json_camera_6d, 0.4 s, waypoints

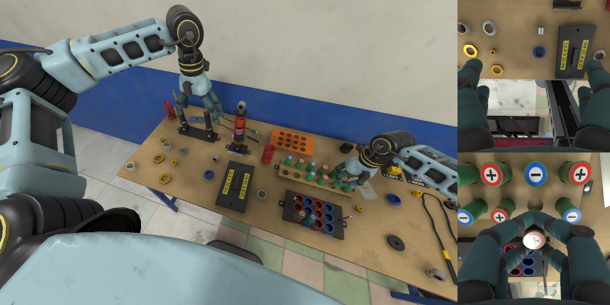R 446 105 597, 0 58 82, 94 27 -19, 0, tips 19 -5 131, 19 6 131, -19 6 131, -19 -5 131. L -93 -131 500, 0 58 81, 95 26 -19, 112, tips 19 66 131, 19 -66 131, -19 -66 131, -19 66 131. Base. Camera 1447, 0 -58 -81
{"right": {"position": [0.446, 0.105, 0.597], "rotation": [0.331, -0.771, 0.544, 0.944, 0.269, -0.193], "gripper": 0.000, "thumb": [0.019, -0.005, 0.131], "index": [0.019, 0.006, 0.131], "middle": [-0.019, 0.006, 0.131], "ring": [-0.019, -0.005, 0.131]}, "left": {"position": [-0.093, -0.131, 0.500], "rotation": [0.319, -0.770, 0.552, 0.948, 0.259, -0.186], "gripper": 0.112, "thumb": [0.019, 0.066, 0.131], "index": [0.019, -0.066, 0.131], "middle": [-0.019, -0.066, 0.131], "ring": [-0.019, 0.066, 0.131]}, "base": [0.000, 0.000, 0.000]}

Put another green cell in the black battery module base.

{"right": {"position": [0.386, 0.166, 0.528], "rotation": [0.338, -0.767, 0.545, 0.941, 0.275, -0.197], "gripper": 0.000, "thumb": [0.019, 0.006, 0.126], "index": [0.019, -0.009, 0.123], "middle": [-0.019, -0.011, 0.122], "ring": [-0.019, 0.012, 0.122]}, "left": {"position": [-0.093, -0.131, 0.500], "rotation": [0.319, -0.771, 0.551, 0.948, 0.259, -0.186], "gripper": 0.112, "thumb": [0.019, 0.066, 0.131], "index": [0.019, -0.066, 0.131], "middle": [-0.019, -0.066, 0.131], "ring": [-0.019, 0.066, 0.131]}, "base": [0.000, 0.000, 0.000]}
